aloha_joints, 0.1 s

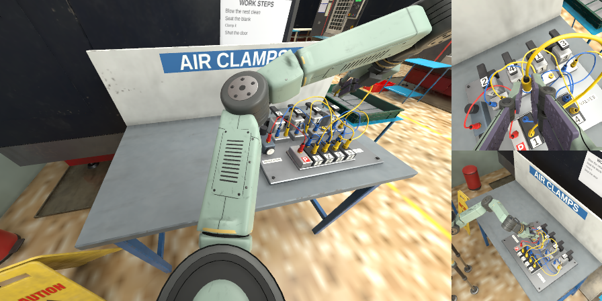R joints 7 116 74 77 108 100 -60, 723 -429 288, 65 -9 -76, -30 -95 -14, 12. Torso joints 607. Base. Head -4 44. Camera 238 -5 491, 72 -5 -69, -7 -100 0
[0.118, 2.018, 1.294, 1.345, 1.892, 1.754, -1.046, 0.10, 0.607, 0.000, 0.000, 0.000, -0.069, 0.766]

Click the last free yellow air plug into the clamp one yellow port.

[0.336, 2.016, 1.448, 1.058, 2.017, 1.739, -1.138, 0.00, 0.607, 0.000, 0.000, 0.000, -0.069, 0.766]
